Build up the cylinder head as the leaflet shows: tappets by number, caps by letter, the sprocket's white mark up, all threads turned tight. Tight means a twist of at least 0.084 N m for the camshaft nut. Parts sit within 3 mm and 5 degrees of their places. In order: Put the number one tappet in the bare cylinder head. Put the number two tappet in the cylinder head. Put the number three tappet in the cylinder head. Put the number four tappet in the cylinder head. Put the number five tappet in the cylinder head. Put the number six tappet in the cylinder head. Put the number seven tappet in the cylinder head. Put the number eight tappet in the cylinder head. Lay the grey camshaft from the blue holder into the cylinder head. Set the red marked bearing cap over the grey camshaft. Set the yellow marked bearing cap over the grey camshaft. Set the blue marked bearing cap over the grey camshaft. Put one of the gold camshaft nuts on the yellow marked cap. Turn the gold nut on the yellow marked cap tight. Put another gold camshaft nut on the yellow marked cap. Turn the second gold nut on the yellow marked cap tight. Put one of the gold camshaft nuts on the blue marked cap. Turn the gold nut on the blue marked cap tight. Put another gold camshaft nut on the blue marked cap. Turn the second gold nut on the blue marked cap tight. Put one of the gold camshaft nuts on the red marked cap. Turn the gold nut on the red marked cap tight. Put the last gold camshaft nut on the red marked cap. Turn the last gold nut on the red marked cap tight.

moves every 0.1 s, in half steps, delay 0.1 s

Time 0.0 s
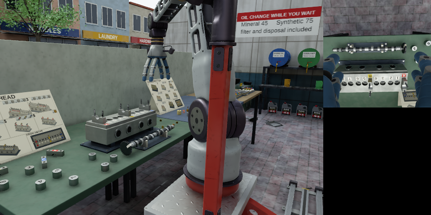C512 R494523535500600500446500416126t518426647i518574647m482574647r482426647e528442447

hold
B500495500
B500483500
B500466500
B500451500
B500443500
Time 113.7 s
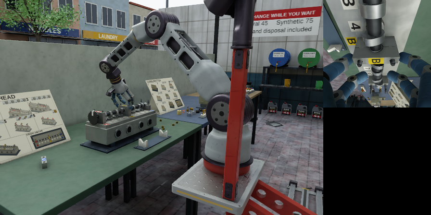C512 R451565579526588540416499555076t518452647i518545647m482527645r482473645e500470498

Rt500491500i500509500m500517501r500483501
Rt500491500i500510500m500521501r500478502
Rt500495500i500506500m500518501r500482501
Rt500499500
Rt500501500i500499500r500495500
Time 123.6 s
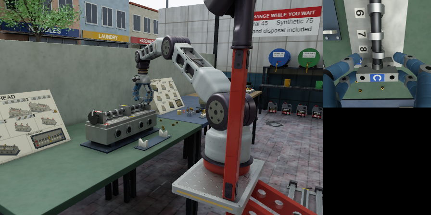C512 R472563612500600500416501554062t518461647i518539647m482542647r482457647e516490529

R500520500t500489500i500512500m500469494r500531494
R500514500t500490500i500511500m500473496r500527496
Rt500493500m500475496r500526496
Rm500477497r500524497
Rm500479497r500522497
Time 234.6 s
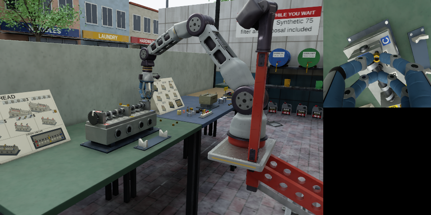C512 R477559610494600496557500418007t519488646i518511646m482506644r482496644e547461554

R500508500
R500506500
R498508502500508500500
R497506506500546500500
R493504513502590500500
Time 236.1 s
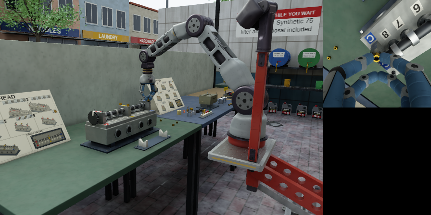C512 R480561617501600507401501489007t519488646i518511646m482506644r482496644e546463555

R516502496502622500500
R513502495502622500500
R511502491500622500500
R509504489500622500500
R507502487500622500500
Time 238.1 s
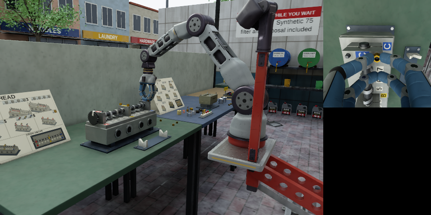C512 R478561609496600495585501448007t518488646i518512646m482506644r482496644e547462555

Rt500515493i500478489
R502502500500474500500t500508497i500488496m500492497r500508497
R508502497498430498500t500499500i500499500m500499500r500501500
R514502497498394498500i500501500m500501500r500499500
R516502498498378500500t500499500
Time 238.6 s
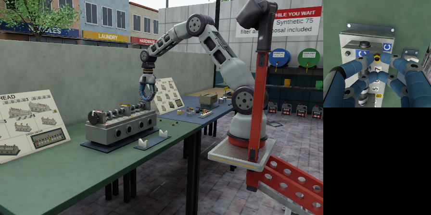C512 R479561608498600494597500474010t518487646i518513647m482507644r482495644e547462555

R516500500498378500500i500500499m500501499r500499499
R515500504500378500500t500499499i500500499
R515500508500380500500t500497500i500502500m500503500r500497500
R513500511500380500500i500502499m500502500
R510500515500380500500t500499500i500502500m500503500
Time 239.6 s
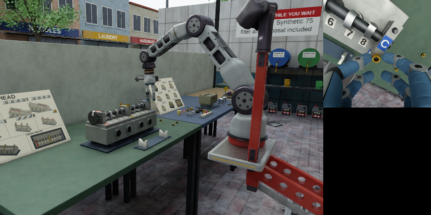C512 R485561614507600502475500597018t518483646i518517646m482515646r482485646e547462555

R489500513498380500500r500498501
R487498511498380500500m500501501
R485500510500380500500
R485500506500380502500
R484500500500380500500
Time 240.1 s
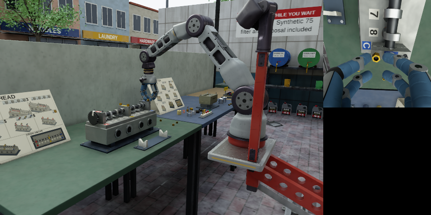C512 R482561617502600507404500528018t518483647i518517646m482517647r482483647e547462555

R484500500500380500500
R483500496500380500500
R485500494498380500500
R487500487498380500500
R491500487498380500500
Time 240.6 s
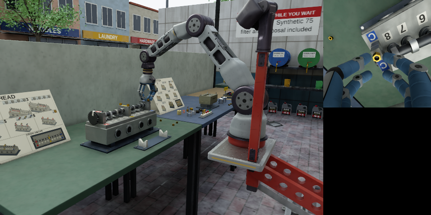C512 R477561616496600505427500432018t518483647i518517646m482517647r482483647e547462555

R494498485500380502500
R496498484500380502500
R499500486500404500500t500504500i500497500m500496500r500504500
R499502494500448500500t500505500i500495500m500494500r500506500
R500500498t500505500
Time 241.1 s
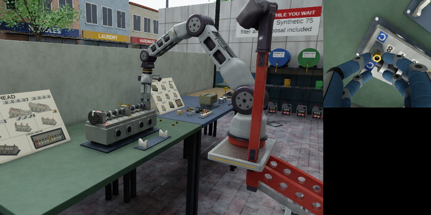C512 R476561612493600499511500401016t518485647i518516647m482516647r482484647e547462555

Rt500504500i500495500m500495500r500505500
Rt500502499i500497499m500497499r500503499
Rt500506497i500492496m500493496r500507496
Rt500507497i500490496m500492496r500508496
Rt500508497i500489496m500492497r500508497
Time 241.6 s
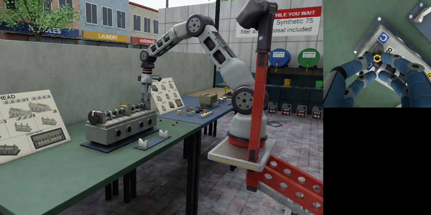C512 R476561612493600499513500401009t518488646i518513646m482507644r482493644e547462555

R500500504500524500500
R501500510500568500500
R501500514500604498500
R506500515500618498500
R507500513500620500500
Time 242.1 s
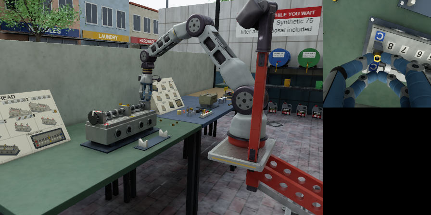C512 R477561614494600503455500411009t518488647i518513646m482506645r482494645e547462555

R511498513502620500500
R513500509502620500500
R515500506500620500500
R516500502500622500500
R516500500500622500500
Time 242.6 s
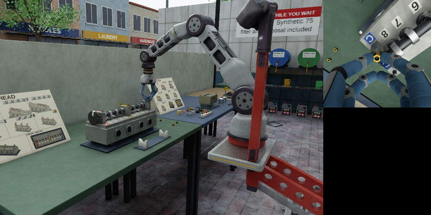C512 R480561617499600507400500493009t518488647i518512646m482506645r482494645e547462555

R516500496500620500500
R515500494500620500500
R513500491500620498500
R511500487500620498500
R506500485500620500500
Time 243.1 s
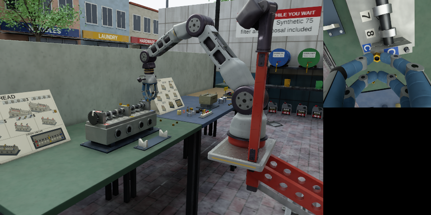C512 R484561615506600504443500582009t518488647i518512646m482506645r482494645e547462555

R504500483502620500500
R500500484502622500500
R498500484500622500500
R494500485500620500500
R490500485500620500500
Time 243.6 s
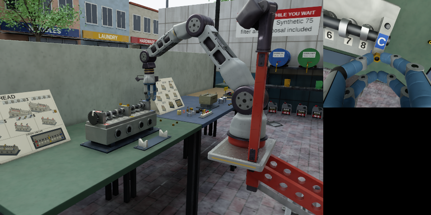C512 R484561610507600497542500591009t518488647i518512646m482506645r482494645e547462555

R489500487502620500500
R487500491500620500500
R483500494500620500500
R484500498500620500500
R484500500502620500500
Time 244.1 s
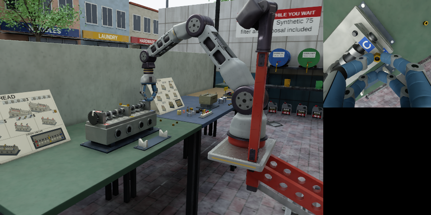C512 R481562608501600493599500510009t518488647i518513647m482506645r482494645e547462555

R484500504502620500500
R486500503500596500500
R492500503500552500500
hold
hold
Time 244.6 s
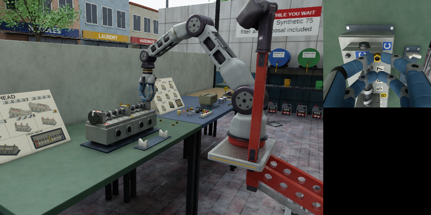C512 R478562609496600494586500448009t518488647i518513647m482506645r482494645e547462555

hold
R508500497500452500500t500504499i500495498m500498499r500502499
R514500497500406500500t500499500i500499500m500499500r500501500
R518500498498380500500i500501500m500501500r500499500
R518500500498380500500
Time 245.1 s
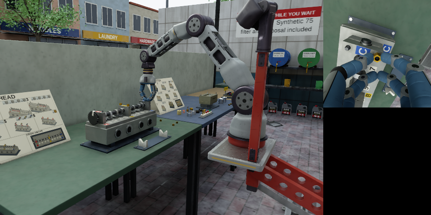C512 R480562608500600493600500497011t518487647i518514647m482507645r482493645e547462555

R517500504500378500500t500499500i500501500m500501500r500499500
R515500506500378500500i500501500m500502500r500498500
R513500509500378500500t500496499i500505499m500505500r500495500
R511500513500378500500i500503500m500507501r500493501
R508500515500378500500t500497500i500502500m500507501r500493501
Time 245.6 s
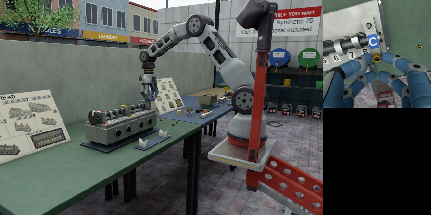C512 R484561610506600497553500585019t518483646i518518647m482511645r482489645e547462555

R506500517498378500500m500505501r500495501
R502500516498378500500m500504501r500496501
R498500516500378500500
R494500515500378500500
R492500515500378500500
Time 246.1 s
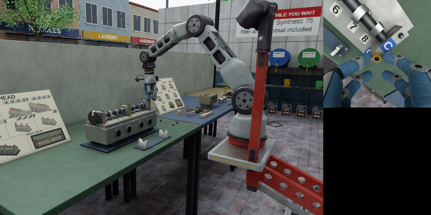C512 R484562614506600503452500588020t518482647i518518647m482517646r482483646e547462555

R489500513500380500500
R485500510500380500500
R485500506498378500500
R482500502498378500500
R484500500500378500500
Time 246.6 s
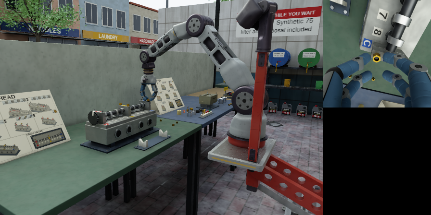C512 R481562617501600507400500503020t518482647i518518647m482517647r482483647e547462555

R483500496500378502500
R485500494500378502500
R487500491500378500500
R489500487500378500500
R492500485498378500500
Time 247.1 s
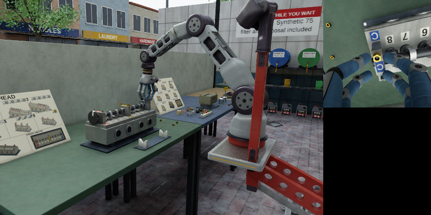C512 R477562615494600504448500415020t518482647i518518647m482517647r482483647e547462555

R496500482498378500500
R498500484500386500500t500503500i500498500m500498500r500502500
R499500490500424500500t500506500i500494500m500495500r500505500
R500500496500468500500
Rt500505500i500494500m500495500r500505500
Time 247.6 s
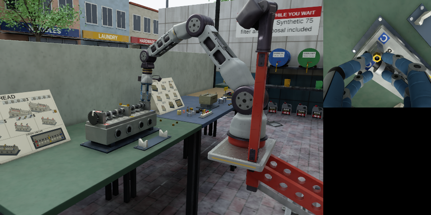C512 R476562612493600498521500402012t518487647i518514647m482514647r482486647e547462555

Rt500502499i500497499m500498499r500502499
R500500500t500505497i500492496m500494497r500506497
R500500500500508500500t500507496i500489495m500492496r500508496
R501500506500546500500i500490496
R501498514500590500500t500508497
R504498518500616500500
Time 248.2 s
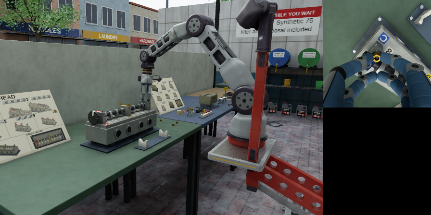C512 R476562612493600500501500400009t518488646i518512646m482507644r482493644e547462555

R506498515502622500500
R509500513502622498500i500490496
R511500511500622500500
R515500508500622500500
R517498506500622500500
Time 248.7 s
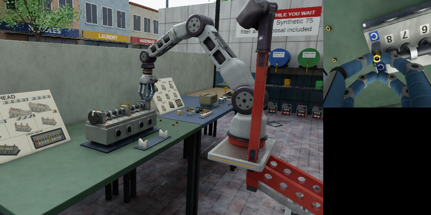C512 R478562616496600506414500449009t518488646i518512646m482507644r482493644e547462555

R516500502500622498500
R516500500500622500500
R515500494500622500500
R515498492500622500500
R513498489500622498500
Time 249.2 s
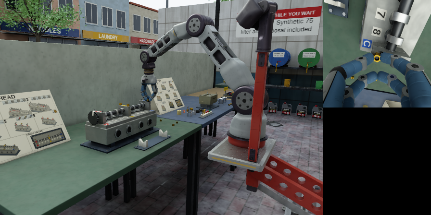C512 R483562616503600506413500549009t518488646i518512646m482507644r482493644e547462555

R511498487502622500500
R506500485502622500500
R504500483500622500500
R500500484500622500500
R496498482500622500500
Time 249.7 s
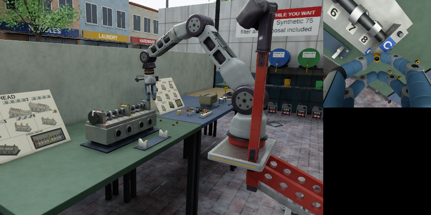C512 R485562612507600500499500600009t518488646i518513646m482507644r482493644e547462555

R492500485500622500500
R491500487500622500500
R487500489500622500500
R485500492500622500500
R483500494502622500500
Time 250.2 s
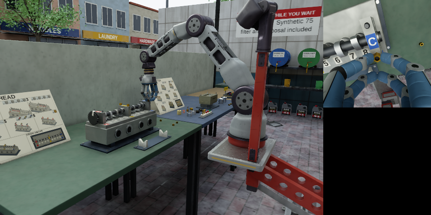C512 R483562609504600494586500551009t518488646i518513647m482507644r482493644e547462555

R484500498502622500500
R484500502500622500500
R484500504500614500500
R490500503500576500500
hold
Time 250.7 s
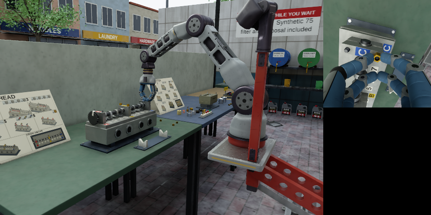C512 R478562608497600494589500454009t518488646i518513647m482507644r482493644e547462555

R500498500500506500500
hold
R500500500
R504500500500474500500t500503499i500495498m500498500r500502500
R510500497500430500500t500499500i500499500m500499500r500501500
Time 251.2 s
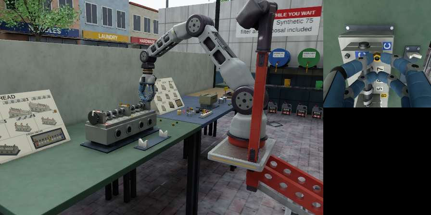C512 R478562608497600494588500453009t518488646i518513647m482507644r482493644e547462555

R516498496500394500500i500501500m500501500r500499500
R518500498500380500500t500499500
R516500502500378500500i500501500m500502500r500498500
R515500506500378500500t500499500i500501500m500502500r500498500
R515500508498378500500t500497499i500503499m500503500r500497500
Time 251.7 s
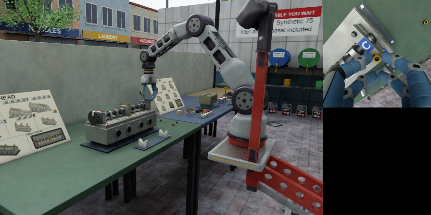C512 R482562609503600494588500547013t518486647i518515647m482509644r482491644e547462555

R513500511498380500500
R510500515500380500500t500498500i500502500m500505501r500495501
R506500515500378500500m500505502r500495502
R504500516500378500500m500505502r500495502
R500500516500378500500m500504502r500496502
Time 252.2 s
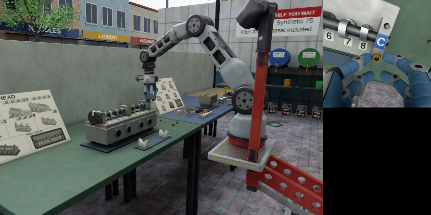C512 R485562612507600500503500600019t518483647i518518647m482514646r482486646e547462555

R496500517500378500500
R492500515500378500500
R489500513498378500500m500501500r500499500
R487500511498378500500
R485500510500378500500
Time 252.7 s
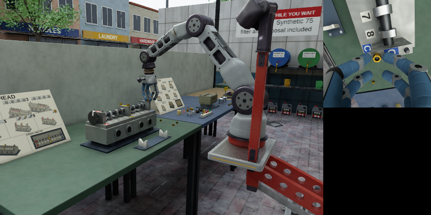C512 R483562616504600506415500552019t518483647i518518647m482517647r482483647e547462555

R485500506500378500500
R484500502500378500500
R484500498498378500500
R483498494498378502500
R485500492500378502500
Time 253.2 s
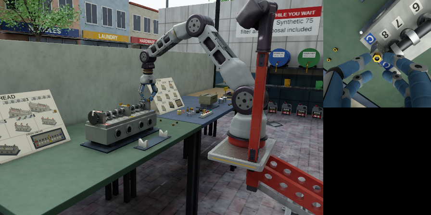C512 R478562616497600506412500452019t518483647i518518647m482517647r482483646e547462555

R489500487500380500500
R490500485500378500500
R492500485500378500500
R498500484500378500500
R499500486500404500500t500504500i500496500m500497500r500503500
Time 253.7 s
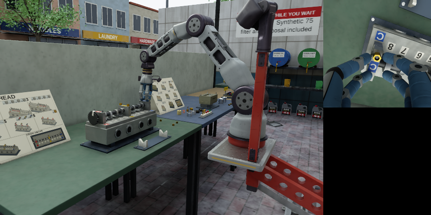C512 R476562612493600501497500400019t518483647i518518647m482517647r482483646e547462555

R499500492498448500500t500505500i500495500m500495500r500505500
Rt500505500i500495500
R502500500500498500500t500504500i500495500m500495500r500505500
Rt500503499i500496499m500497499r500503499
Rt500506497i500491496m500493497r500507497
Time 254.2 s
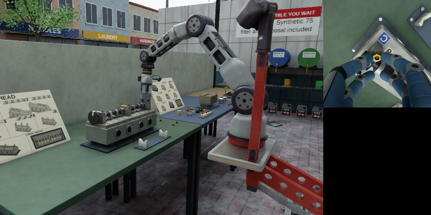C512 R476562611493600499521500402010t518487647i518513647m482511646r482489646e547462555

R500502504500526500500t500507496i500490495m500493496r500507496
R499500510500570500500t500509497i500489496m500492497r500508497
R502500516500606500500
R504500518500620500500m500496499r500504499
R508500515500622500500t500508497i500489496
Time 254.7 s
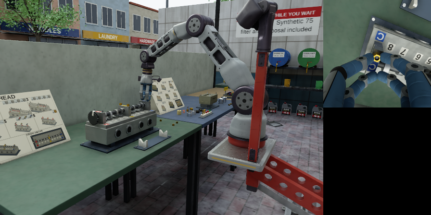C512 R476562614493600503461500408008t518488647i518513647m482506644r482494644e547462555

R511500513500622500500
R513500511502622498500
R515500506500622498500
R517500504500622500500
R518500500502622500500
